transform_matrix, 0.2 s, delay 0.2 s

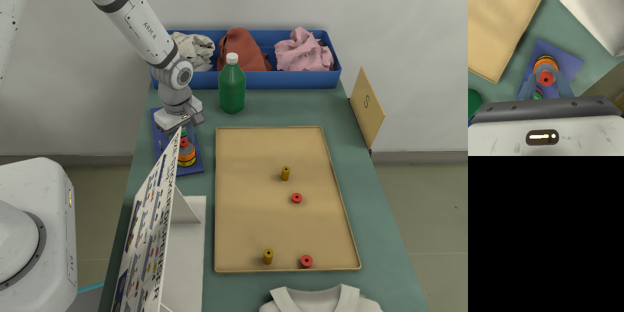R 447 225 78, 0 0 -100, -91 -41 0, 37. Base. Camera 365 -398 720, 22 62 -75, 95 -32 1
matrix: 0.405 -0.914 0.004 0.447 -0.914 -0.405 0.000 0.225 0.002 -0.004 -1.000 0.078; gripper: 0.037
base: 0.000 0.000 0.000

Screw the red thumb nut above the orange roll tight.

matrix: 0.961 -0.278 -0.001 0.447 -0.278 -0.961 0.000 0.225 -0.001 0.001 -1.000 0.078
